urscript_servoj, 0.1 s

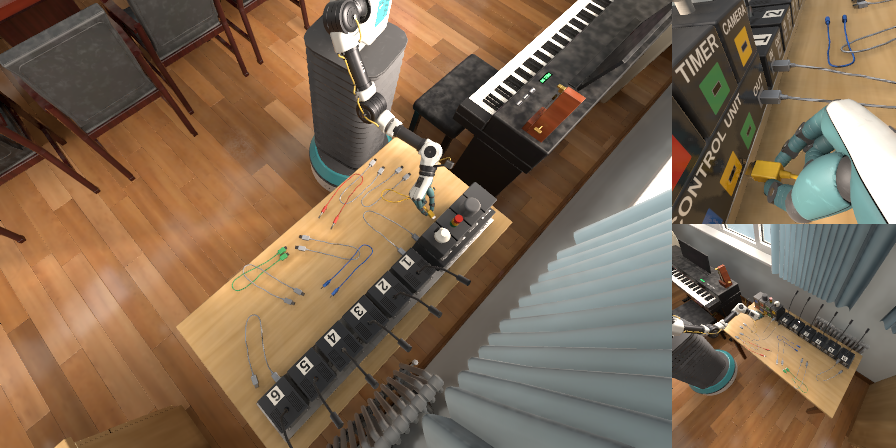R joints 31 7 63 -46 -67 131, 613 -422 51, 67 -21 -71, -30 -95 0, 5, tips 16 33 124, 16 61 125, 7 45 63, -10 43 56, -22 42 51. Torso joints 325. Base. Camera 603 -1019 1199, -20 28 -94, 81 58 0
servoj([0.5324, 0.1138, 1.1020, -0.8045, -1.1754, 2.2871])
rq_move(242)
set_thumb([0.016, 0.033, 0.124])
set_index([0.016, 0.061, 0.125])
set_middle([0.007, 0.045, 0.063])
set_ring([-0.010, 0.043, 0.056])
set_little([-0.022, 0.042, 0.051])
set_torso([0.325])
set_base([0.000, 0.000, 0.0000])

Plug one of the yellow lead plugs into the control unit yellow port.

servoj([0.5338, 0.1137, 1.0997, -0.8052, -1.1743, 2.2879])
rq_move(255)
set_thumb([0.017, 0.043, 0.121])
set_index([0.017, 0.051, 0.122])
set_little([-0.021, 0.041, 0.052])
